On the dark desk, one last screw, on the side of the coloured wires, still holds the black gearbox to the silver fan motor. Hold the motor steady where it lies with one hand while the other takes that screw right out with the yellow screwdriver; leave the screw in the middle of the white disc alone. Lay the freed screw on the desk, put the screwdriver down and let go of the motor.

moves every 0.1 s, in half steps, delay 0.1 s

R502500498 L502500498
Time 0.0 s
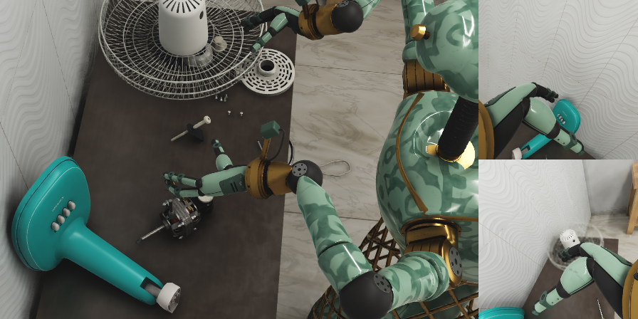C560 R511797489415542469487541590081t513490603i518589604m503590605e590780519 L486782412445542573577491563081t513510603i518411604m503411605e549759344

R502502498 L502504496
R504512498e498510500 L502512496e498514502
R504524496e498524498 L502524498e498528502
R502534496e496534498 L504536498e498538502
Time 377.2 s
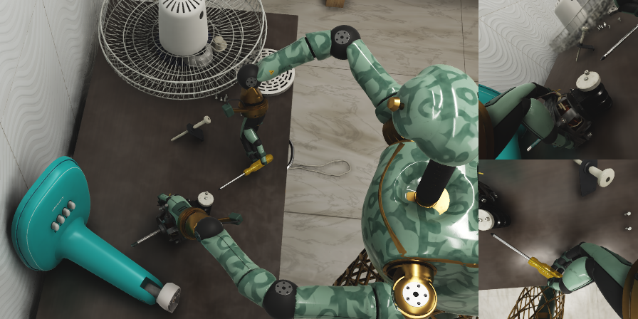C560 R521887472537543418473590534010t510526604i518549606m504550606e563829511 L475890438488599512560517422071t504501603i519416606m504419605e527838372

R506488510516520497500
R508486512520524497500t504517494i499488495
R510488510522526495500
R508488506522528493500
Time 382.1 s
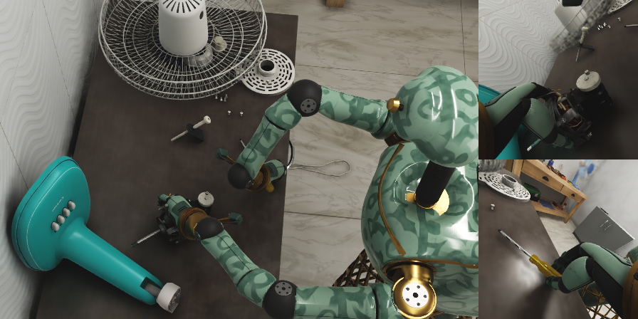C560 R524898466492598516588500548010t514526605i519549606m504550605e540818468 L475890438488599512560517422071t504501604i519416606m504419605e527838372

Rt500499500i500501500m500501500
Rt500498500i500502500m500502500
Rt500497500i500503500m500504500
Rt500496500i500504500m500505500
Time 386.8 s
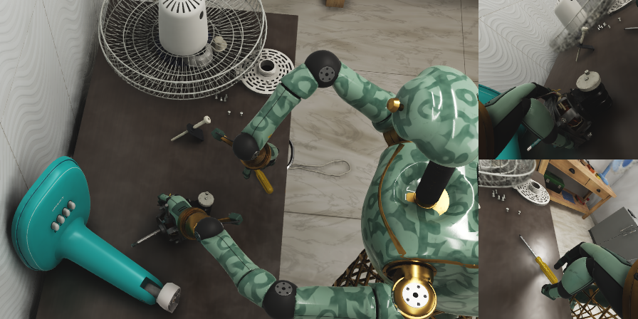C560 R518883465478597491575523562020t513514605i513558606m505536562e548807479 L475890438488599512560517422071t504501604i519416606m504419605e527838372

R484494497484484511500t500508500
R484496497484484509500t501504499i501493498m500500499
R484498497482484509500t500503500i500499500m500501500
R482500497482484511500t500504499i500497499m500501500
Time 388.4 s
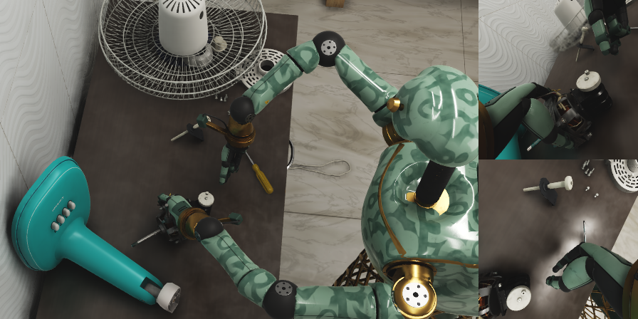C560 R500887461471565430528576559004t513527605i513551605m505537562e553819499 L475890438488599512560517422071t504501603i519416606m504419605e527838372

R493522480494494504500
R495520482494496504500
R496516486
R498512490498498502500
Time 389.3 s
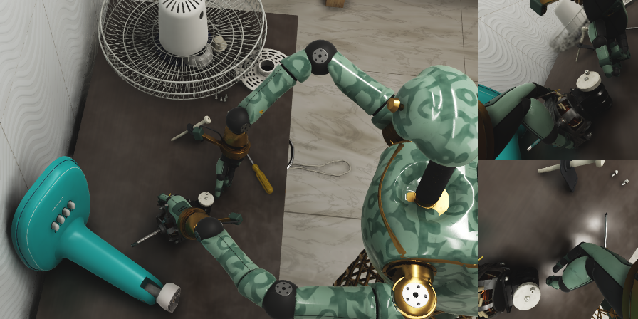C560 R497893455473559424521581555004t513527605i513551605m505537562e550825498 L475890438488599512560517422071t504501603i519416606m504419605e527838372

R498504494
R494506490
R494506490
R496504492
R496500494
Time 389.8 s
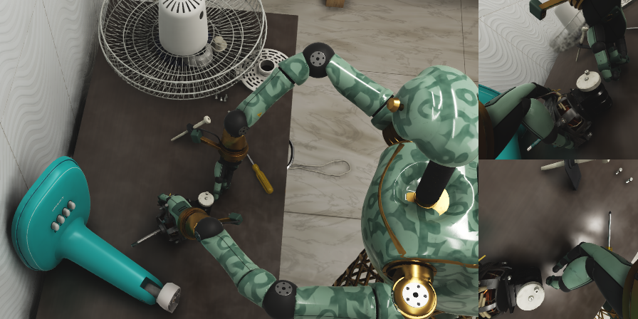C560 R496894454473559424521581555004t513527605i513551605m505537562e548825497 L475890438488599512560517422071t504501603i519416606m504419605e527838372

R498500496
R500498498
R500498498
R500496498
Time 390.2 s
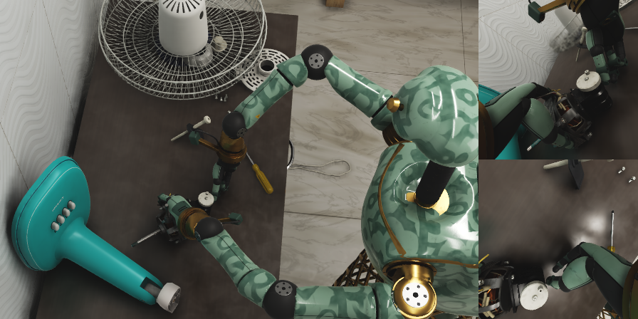C560 R495894453473559424521581555004t513527605i513551605m505537562e548826496 L475890438488599512560517422071t504501603i519416606m504419605e527838372

R500496498
R500496496
R500496496
R500496498
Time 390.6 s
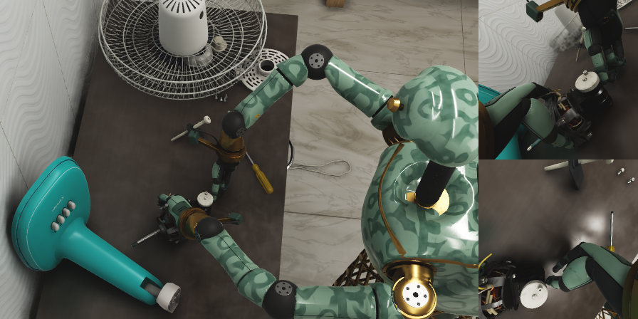C560 R495893453473559424521581555004t513528605i513551605m505537562e548825496 L475890438488599512560517422071t504501603i519416606m504419605e527838372

R500498498
Rt500499499
hold
hold
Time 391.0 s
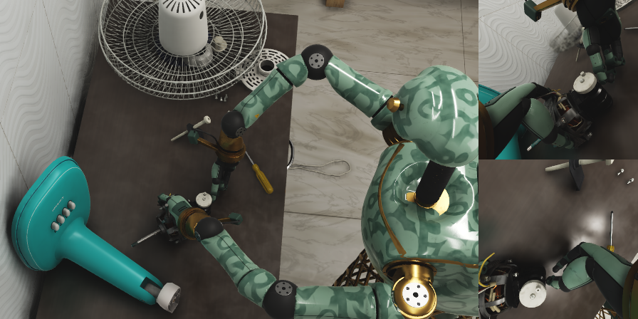C560 R495893453472559424521581555004t513528605i513551605m505537562e548825495 L475890438488599512560517422071t504501603i519416606m504419605e527838372

hold
hold
R500498498t500500501
hold
R500498498
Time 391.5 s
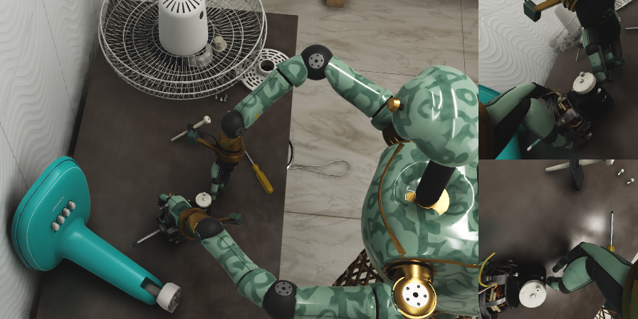C560 R495893453472559424521581555004t513527604i513551605m505537562e547825495 L475890438488599512560517422071t504501603i519416606m504419605e527838372

R500498498
R500498496
hold
R500498498
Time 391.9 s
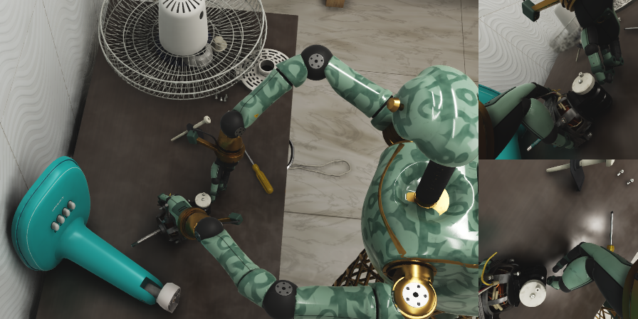C560 R494892452473559424521581555003t512528604i513551605m505537562e547825495 L475890438488599512560517422071t504501603i519416606m504419605e527838372

hold
Rt501499500
hold
hold
Rt501498500
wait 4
R502500496t501498501
hold
hold
Rt501498501
hold
hold
R500500496t501497501
hold
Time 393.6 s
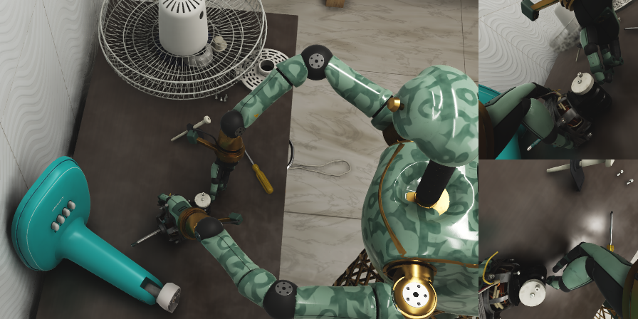C560 R494892452473559424521581555003t513528605i513551605m505537562e547825495 L475890438488599512560517422071t503501603i519416606m504419605e527838372

R498500496
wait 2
Rt502496500
R500502496
Rt502495500
R502500498t502495501
R502500500
R502500500
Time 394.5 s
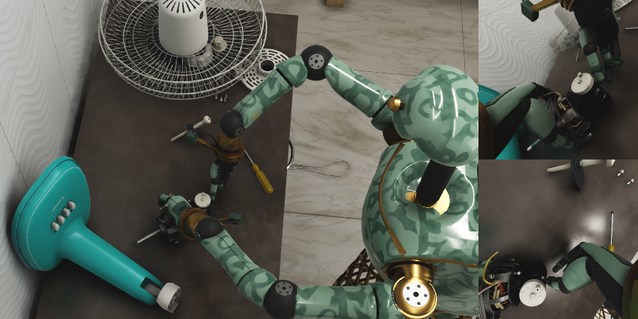C560 R494892452473559424521581555004t513527604i513551605m505537562e547825495 L475890438488599512560517422071t503501603i519416606m504419605e527838372

R504500500
R504500500t502497501
R504500500
R504500502t501499501
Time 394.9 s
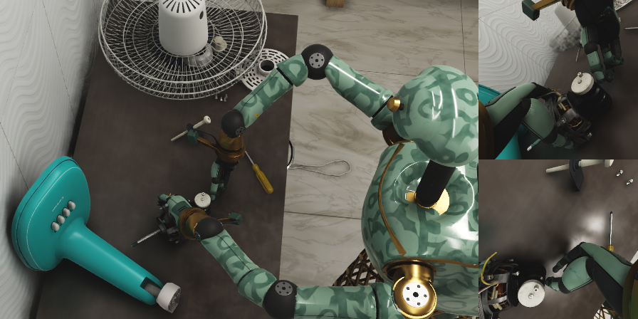C560 R495892453473559424521581555006t513525605i513551605m505537562e548825495 L475890438488599512560517422071t503501603i519416606m504419605e527838372

R504500502
Rt499502500
Rt499503499
hold
Rt499502499
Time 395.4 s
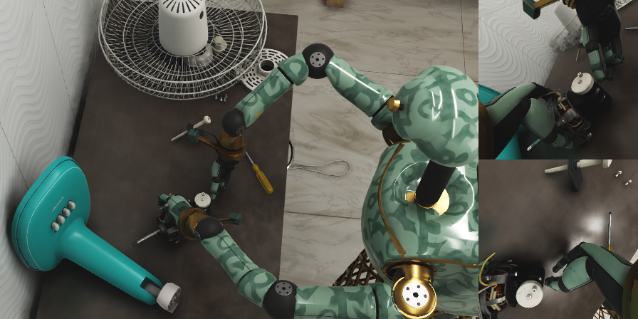C560 R495892453472559424521581555005t513526605i513551605m505537562e548825496 L475890438488599512560517422071t504501603i519416606m504419605e527838372

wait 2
R502500506
R500498512
R493494518494500502500
R489494520490498506500
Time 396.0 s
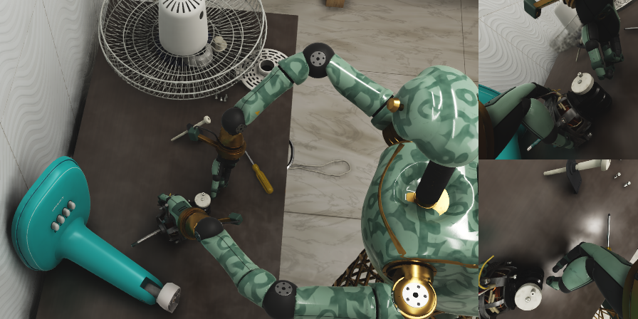C560 R495892455472559424521581555004t513527604i513551605m505537562e548825496 L475890438488599512560517422071t504501603i519416606m504419605e527838372

R489496516482498509500
R488498510474498513500
R486496508469498515500
R486496506469496515500
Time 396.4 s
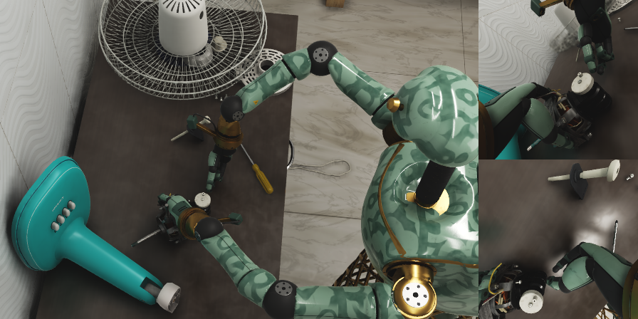C560 R492890458470546416515589544004t513527604i513551605m505537562e551830501 L475890438488599512560517422071t504501603i519416606m504419605e527838372

R486498506469496515500
R486498506469498515500
R486498504471498515500
R486500500476498513500
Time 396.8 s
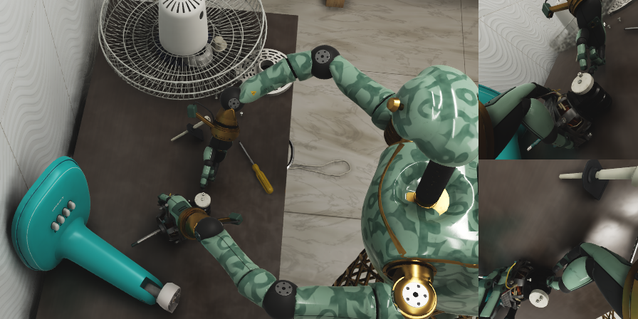C560 R488889459469521407503598521004t513527604i513551605m505537562e554839505 L475890438488599512560517422071t504501603i519416606m504419605e527838372

R484502489482498509500
R485502479490500506500
R485502473
R485502471500500500500
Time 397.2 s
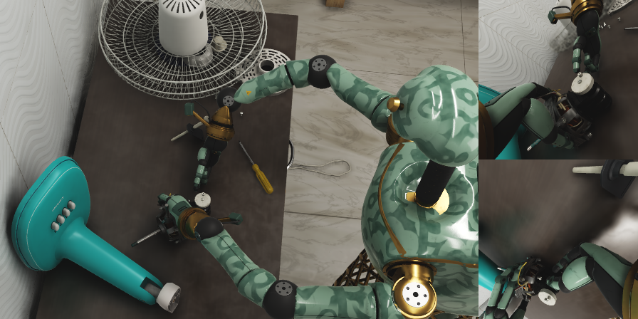C560 R484889458469506405496600507004t513527604i513551605m505537562e553845503 L475890438488599512560517422071t503501603i519416606m504419605e527838372

R489502478e485516479
R494502486e494516488
R498500492
hold
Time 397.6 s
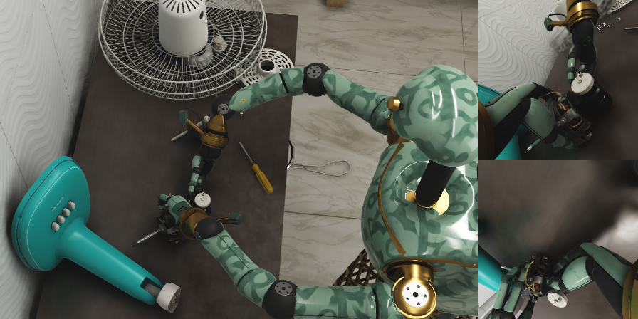C560 R482889453469506405496600507004t513527604i513551605m505537562e550847500 L475890438488599512560517422071t504501603i519416606m504419605e527838372

hold
hold
R502500494
R500500490
R500500488
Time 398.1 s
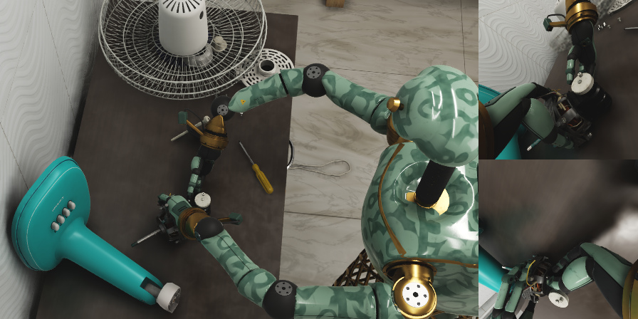C560 R481889452469506405496600507004t513527604i513551605m505537562e550847500 L475890438488599512560517422071t504501603i519416606m504419605e527838372

R502498486
R502498486
R500500488
hold
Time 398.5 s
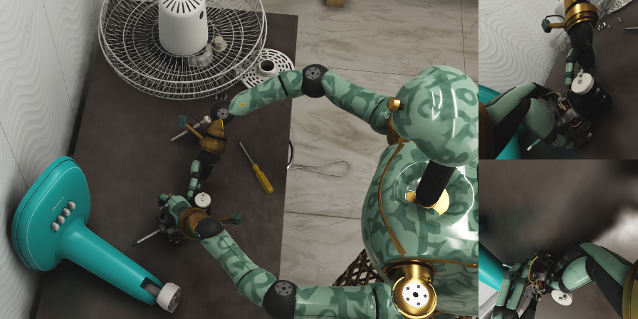C560 R481889450469506405496600507004t513527604i513551605m505537562e549847499 L475890438488599512560517422071t504501603i519416606m504419605e527838372

hold
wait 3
Rt500504500i500497500
R500498496
Rt500504500i500496500
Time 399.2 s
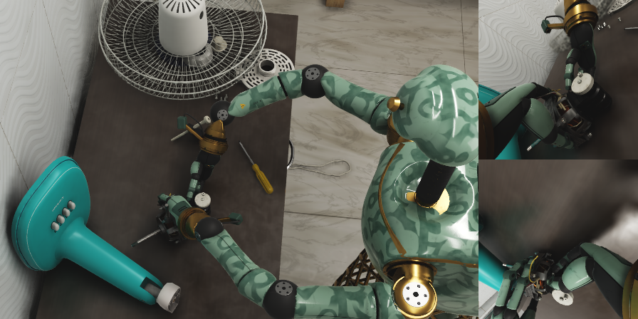C560 R481889449469506405496600507003t513528604i513551605m505537562e549847499 L475890438488599512560517422071t503501603i519416606m504419605e527838372

Rt500504500i501495500
Rt500504500i501494500
Rt500499500i501493499
R500498494t500502499i501495498
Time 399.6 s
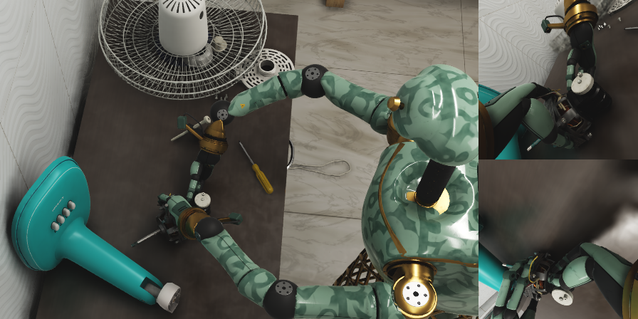C560 R481889450469506405496600508000t513532605i513549606m505537562e549847499 L475890438488599512560517422071t503501603i519416606m504419605e527838372

Rt500507498i501491497m500500499
Rt501511497i502489496m500500497
Rt501510497
Ri502488496m500500497
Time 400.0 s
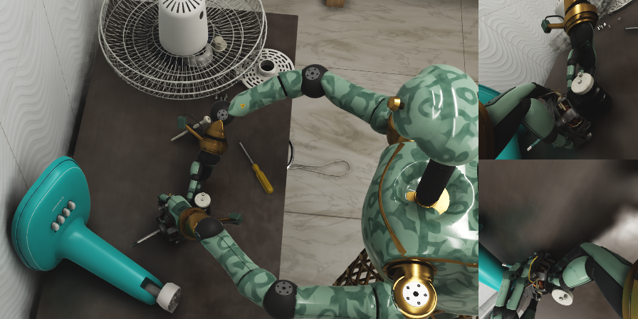C560 R481889450469506405496600508000t513533604i513548606m505537561e549847499 L475890438488599512560517422071t503501603i519416606m504419605e527838372

Rm500500497
hold
Rt499509497m500500497
hold
hold
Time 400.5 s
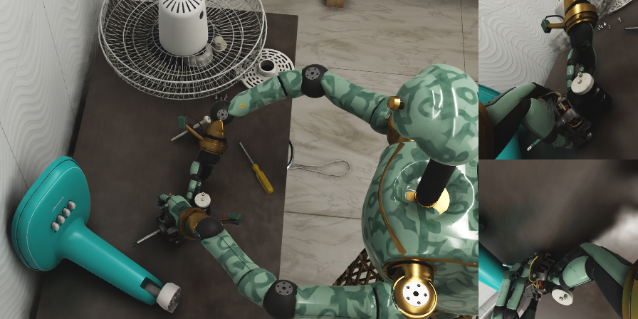C560 R481889450469506405496600507000t514533604i513548606m505537556e549847499 L475890438488599512560517422071t503501603i519416606m504419605e527838372

R502498494m500500498
R504498496
R506498498
Rt500507497m500501498
R508500496t499504498i501492497m500501500
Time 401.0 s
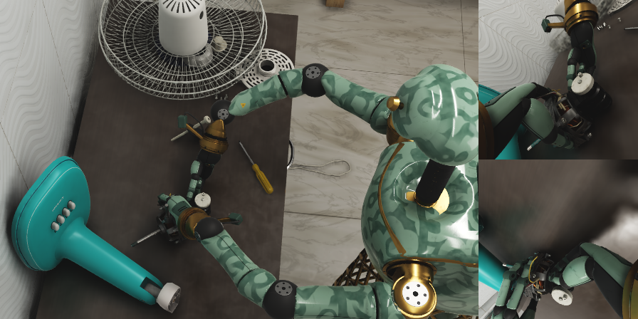C560 R481889450468506405496600508000t513535604i513546606m505537554e550847500 L475890438488599512560517422071t503501603i519416606m504419605e527838371

R508498496t501502500m500500501
R508498498t501503499i501494498
R506500500t501505498i501493497
R506500502t501506498m500500499
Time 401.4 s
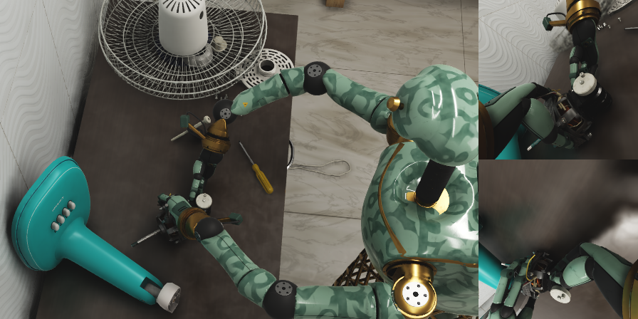C560 R483889450469506405496600507000t513536603i514544605m505537554e551846501 L475890438488599512560517422071t504501603i519416606m504419605e527838372

R506500502
hold
Rm500500499
Rt501503499i501495499m500501498
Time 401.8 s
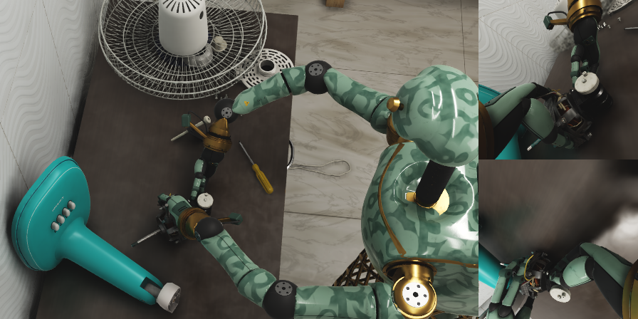C560 R483889451469506405496600507000t512536604i514544605m505538553e551846501 L475890438488599512560517422071t504501603i519416606m504419605e527838372

Rt501500500i501498500m500500501
Rm500499502
Rt501501499m500499503
Ri500497499m500500503
Rm500500502
R502498500
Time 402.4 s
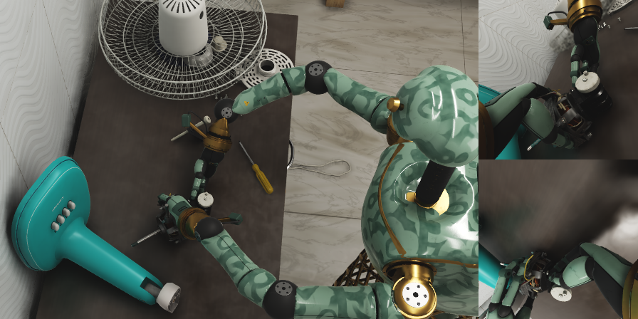C560 R483889451469506405496600507000t513535603i514544605m505537556e551846501 L475890438488599512560517422071t504501603i519416606m504419605e527838372

Rt500499500i500500499m500500502
R502500498t500495501i499505500m500500504
Rt500493501i499508500m500500505
hold
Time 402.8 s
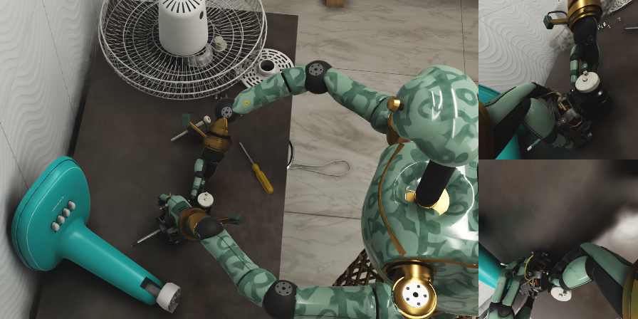C560 R483889451469506405496600507000t512532604i514546605m505537559e551846501 L475890438488599512560517422071t504501603i519416606m504419605e527838372

hold
hold
hold
R500500498
R498500496
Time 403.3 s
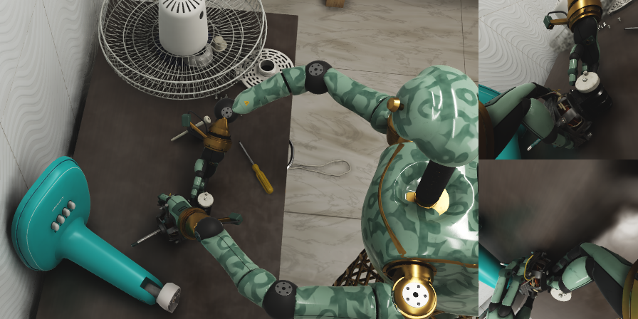C560 R483889451469506405496600507004t512527604i513552605m505537562e551846501 L475890438488599512560517422071t504501603i519416606m504419605e527838372

R498502494
R496500494
R496500496
R498500494
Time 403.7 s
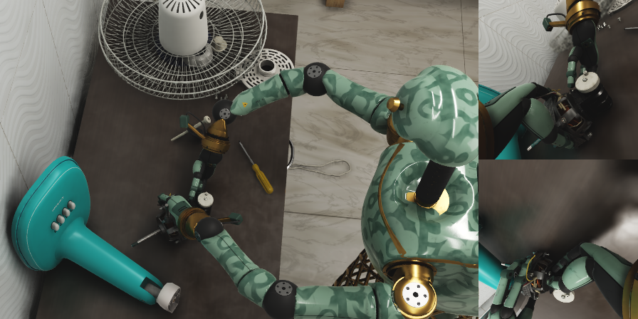C560 R482889450469506405496600507004t512527604i513552605m505537562e550847500 L475890438488599512560517422071t504501603i519416606m504419605e527838372

R498500494
R498498494
R498498496
R498500496
